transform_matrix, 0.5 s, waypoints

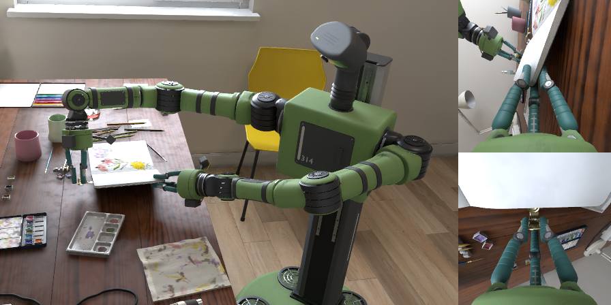R 457 -592 52, 26 27 -93, 11 95 31, 19. L 347 -395 68, 10 -96 -27, -71 12 -69, 16. Camera 1330 407 874, -76 -44 -48, -54 84 7
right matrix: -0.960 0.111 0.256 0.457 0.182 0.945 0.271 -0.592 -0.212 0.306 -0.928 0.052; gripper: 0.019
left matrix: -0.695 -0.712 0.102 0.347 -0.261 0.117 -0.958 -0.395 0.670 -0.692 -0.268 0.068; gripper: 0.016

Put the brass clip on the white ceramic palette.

right matrix: -0.972 0.041 0.230 0.444 0.107 0.953 0.284 -0.599 -0.208 0.301 -0.931 0.053; gripper: 0.000
left matrix: -0.668 -0.726 0.164 0.316 -0.308 0.069 -0.949 -0.409 0.677 -0.684 -0.270 0.069; gripper: 0.000
